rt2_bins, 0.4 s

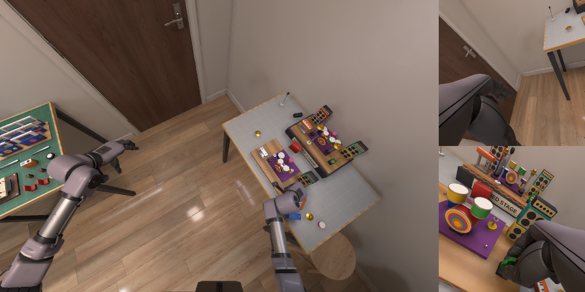R 318 -352 844, 8 -1 -100, 46 -89 5, 4, tips 15 37 125, 21 56 126, 5 57 125, -12 43 56, -28 40 51. L 419 392 1031, 0 0 -100, -93 37 0, 96, tips 15 12 123, 26 -105 124, 5 -106 125, -16 -106 122, -40 -102 103. Base. Head 0 69. Camera 216 0 1707, 36 0 -93, 0 -100 0

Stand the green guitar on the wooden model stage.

0 128 128 128 128 128 128 227 128 125 128 128 131 128 128 131 128 128 128 128 128 128 128 128 128 128 128 128 128 0 128 128 128 128 128 128 128 128 128 128 128 128 128 128 128 128 128 128 128 128
